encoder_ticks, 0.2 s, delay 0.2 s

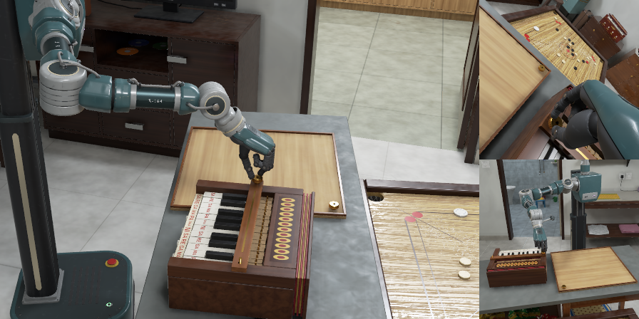R joints 42 82 -48 87 79 -47 8, 536 -498 156, 0 -1 -100, 100 -4 0, 1, tips 9 35 124, 22 58 124, 6 45 70, -10 42 62, -21 41 56. Torso joints 729. Base. Camera 310 -1855 960, 12 86 -49, 99 -12 2
2523,2979,1499,3038,2946,1518,2134,1,9,35,124,22,58,124,6,45,70,-10,42,62,-21,41,56,729,0,0,2048

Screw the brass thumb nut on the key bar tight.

2521,2977,1498,3034,2948,1521,2131,0,18,39,122,16,58,123,6,45,69,-10,42,62,-22,41,56,729,0,0,2048
